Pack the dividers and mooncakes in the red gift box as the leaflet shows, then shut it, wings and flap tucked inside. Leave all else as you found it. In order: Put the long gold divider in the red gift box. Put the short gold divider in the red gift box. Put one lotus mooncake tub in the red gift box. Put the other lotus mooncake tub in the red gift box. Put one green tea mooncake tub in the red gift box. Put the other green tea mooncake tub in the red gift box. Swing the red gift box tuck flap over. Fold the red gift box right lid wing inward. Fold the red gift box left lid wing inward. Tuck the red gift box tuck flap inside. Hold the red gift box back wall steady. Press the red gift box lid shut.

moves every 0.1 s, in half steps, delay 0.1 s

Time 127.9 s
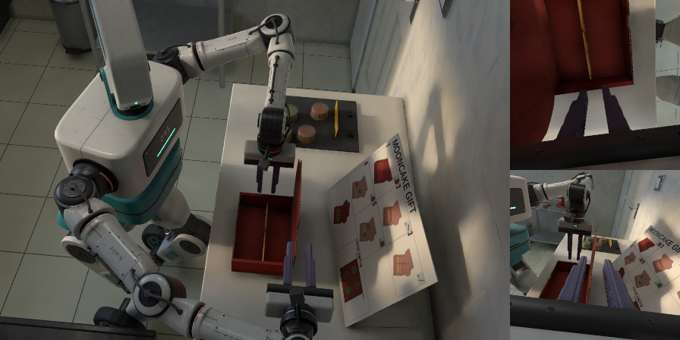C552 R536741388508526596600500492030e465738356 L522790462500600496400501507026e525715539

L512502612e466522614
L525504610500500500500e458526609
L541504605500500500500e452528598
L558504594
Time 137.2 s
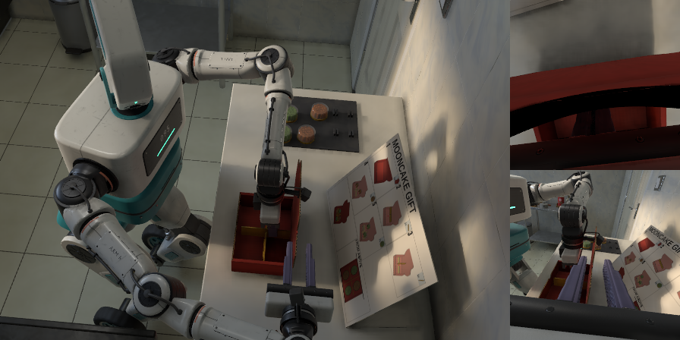C552 R536741388508526596600500492030e464738356 L527801431509600499492500400002e524716504

L500510500500502500514
L500506500
hold
hold
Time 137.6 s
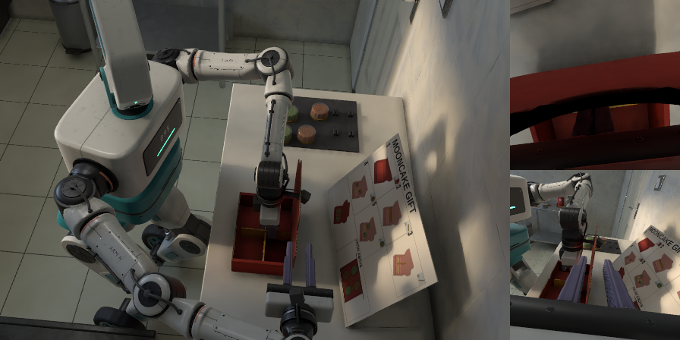C552 R536741388508526596600500492030e464738356 L527803431509600499491500400002e524717504

hold
hold
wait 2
L500476500
L501452502499498498540e491470505
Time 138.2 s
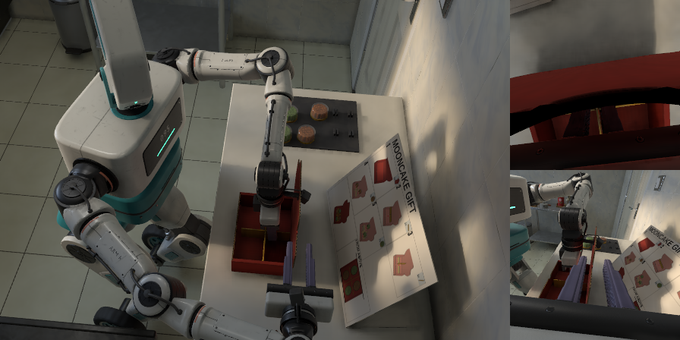C552 R536741388508526596600500492030e464738356 L527803431509600499491500400016e524717504

L502440514499498498540
L502446533501500497540
L504466562501500497540
L505484585499500498540
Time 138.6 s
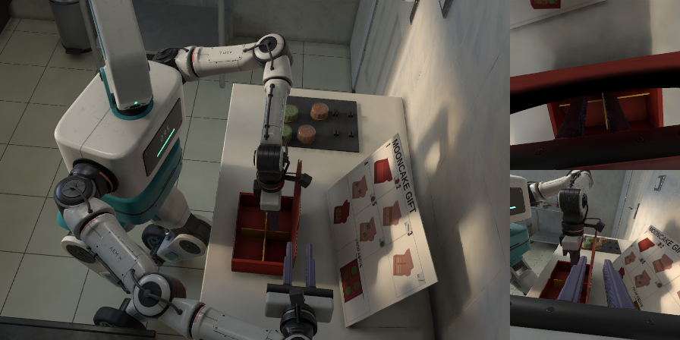C552 R536741388508526596600500492030e464738356 L527791436511599499492500400039e523710509

L508496601500500500528e505486599
L508500609502500499500e498488604
L507500611501500497500e494496609
L509500611e489506609
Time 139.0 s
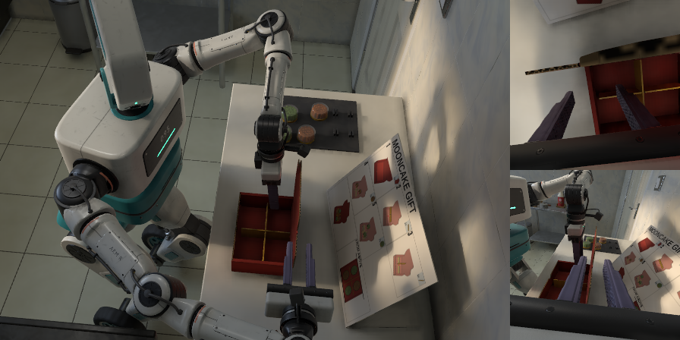C552 R536741388508526596600500492030e465738356 L528790458513599498492499400078e523707530

L515502609502500499500e482510607
L523504608502500499500e474516606
L531504606501498497500
L538504603
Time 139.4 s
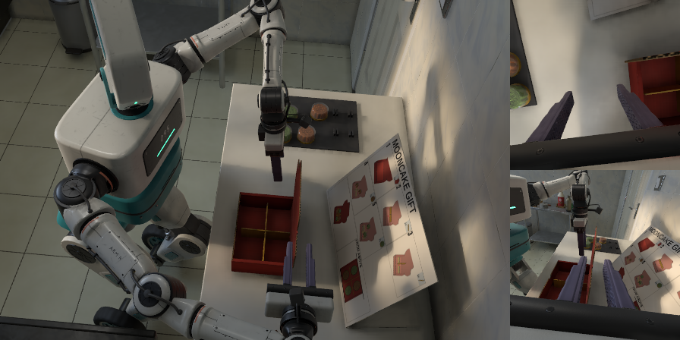C552 R536742388508526596600500492030e464738356 L532790482514599498492499400078e519709554

L548506600503500497500
L551508599
L555508598e457536569
L557506595501498497500e455532561
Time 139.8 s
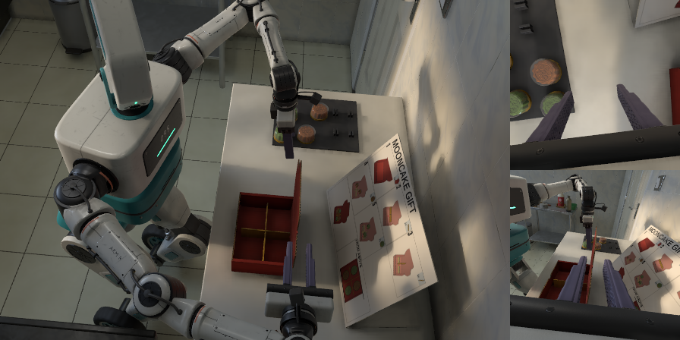C552 R536741388508526596600500492030e464738356 L542791504516599498492499400078e510718575

L557506595501498496500e456534552
L557506595e460534545
L557506595501500497500e464534537
L557506595e468528530
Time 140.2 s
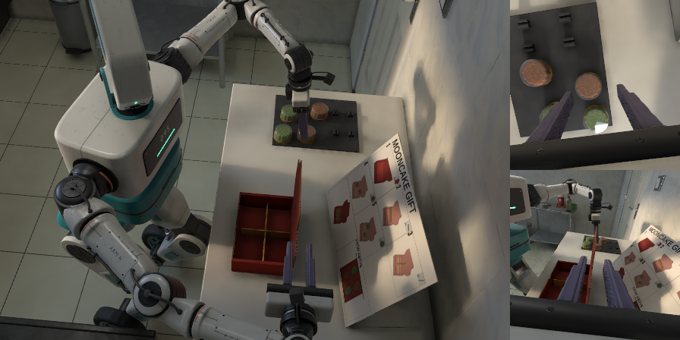C552 R536741388508526596600500492030e464738356 L554793525517598498492499400078e500726587

L555508596503500497500e472526524
L553506592503498495500e477518518
L543506574
L533502555
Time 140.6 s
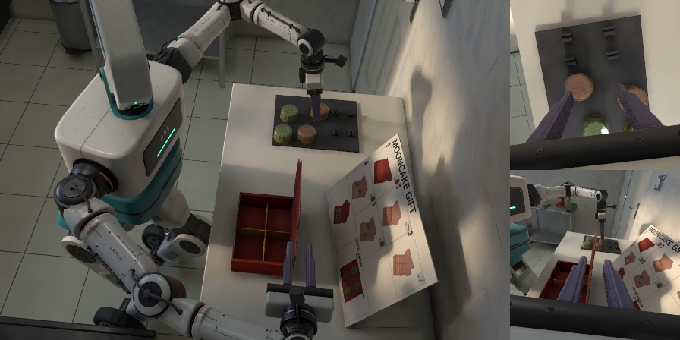C552 R536741388508526596600500492030e464738356 L565794545519598498493500400078e494731592

L518502530
hold
hold
hold
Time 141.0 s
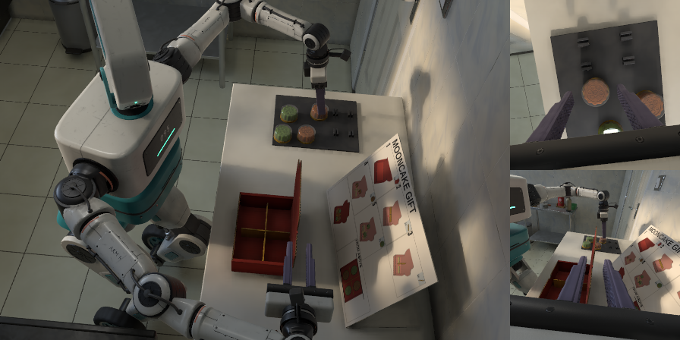C552 R536741388508526596600500492030e464738356 L569794551520598499493500400078e493732593

hold
L500518500
L500536500499502498500
L500544500
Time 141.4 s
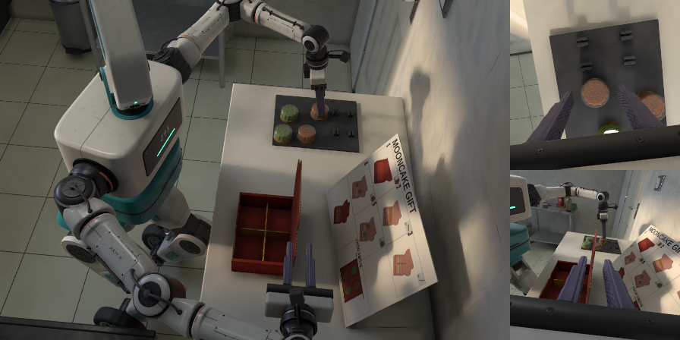C552 R536741388508526596600500492030e464738356 L569797551520598499493500400078e493732593

L500540500
L500524500
hold
hold
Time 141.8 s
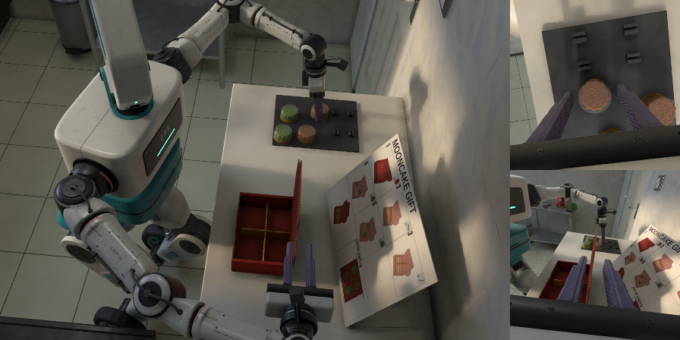C552 R536741388508526596600500492030e464738356 L569804551521598499492500400078e492734593

L500500500500500500475
hold
hold
hold
hold
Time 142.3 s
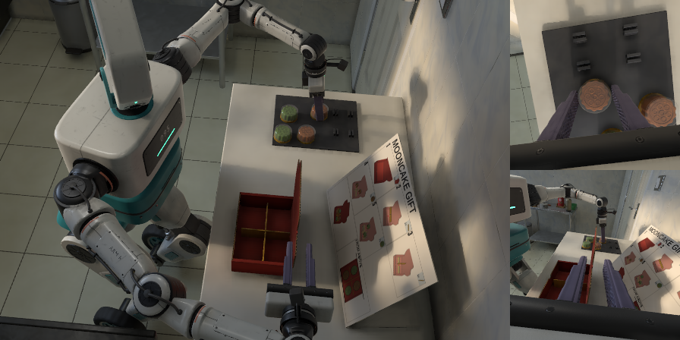C552 R536741388508526596600500492030e464738356 L569804551521598499492500400056e492734593

hold
L500500500500500500495
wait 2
L502474499
L499446498
L495428491
L489426478
